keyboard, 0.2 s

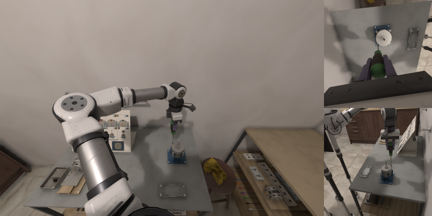R 69 443 440, 0 100 0, 12 0 -99, 29. Base. Camera 707, 0 58 81, 100 0 0

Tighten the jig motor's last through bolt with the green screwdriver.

> w1 e25 x29
